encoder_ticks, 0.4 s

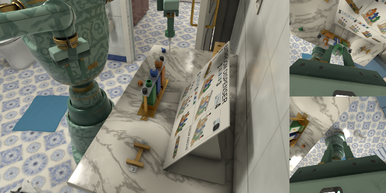R joints 120 52 -102 130 -108 104 -126, 362 -199 222, 0 0 -100, -19 -98 0, 33. L joints 132 19 -115 79 156 -105 120, 523 110 311, 1 2 -100, 59 -81 -1, 32. Torso joints 332. Base. Camera 925 -487 638, -50 55 -66, 76 64 -4
3419,2642,891,3527,824,3236,615,33,3546,2263,744,2944,3824,859,3417,32,332,0,0,2048

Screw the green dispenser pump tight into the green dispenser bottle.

3418,2639,891,3525,824,3236,616,33,3573,2113,674,2932,3865,1001,3873,23,332,0,0,2048
